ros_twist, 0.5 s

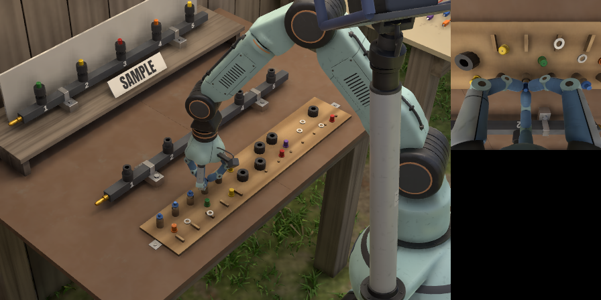R 420 158 844, 0 0 -100, 50 87 0, 10, tips 0 -13 132, 12 6 132, -11 6 132. Base. Camera -495 1148 2109, 49 -57 -65, -75 -66 2

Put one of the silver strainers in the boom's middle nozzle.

twist: {linear: {x: 0.016, y: -0.016, z: 0.068}, angular: {x: 0.00, y: 0.00, z: 0.00}}
gripper: {position: 0.000}
thumb: {thumb_x: 0.000, thumb_y: 0.000, thumb_z: 0.000}
index: {index_x: 0.000, index_y: 0.000, index_z: 0.000}
middle: {middle_x: 0.000, middle_y: 0.000, middle_z: 0.000}
cmd_vel: {linear: {x: 0.000, y: 0.000}, angular: {z: 0.000}}
